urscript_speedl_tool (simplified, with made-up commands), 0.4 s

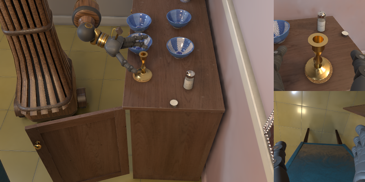R -712 790 606, 0 100 0, 98 0 18, 126, tips 0 -75 145, 23 74 147, 0 74 147, -23 74 147. L -1 822 881, 89 35 -27, -31 5 -95, 124, tips 0 72 146, 23 -102 129, 0 -70 147, -23 -102 129. Camera 1236, -1 76 65, 100 1 0

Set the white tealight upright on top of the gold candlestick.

right: speedl(in_tool([0.000, 0.000, 0.000, 0.00, 0.00, 0.00]), a=5)
right: rq_move(0)
right: set_thumb([0.000, 0.000, 0.000])
right: set_index([0.000, 0.000, 0.000])
right: set_middle([0.000, 0.000, 0.000])
right: set_ring([0.000, 0.000, 0.000])
left: speedl(in_tool([-0.010, 0.145, -0.074, 0.44, -0.25, -0.15]), a=5)
left: rq_move(72)
left: set_thumb([0.000, -0.024, 0.001])
left: set_index([0.000, 0.000, 0.000])
left: set_middle([0.000, 0.034, 0.000])
left: set_ring([0.000, 0.000, 0.000])
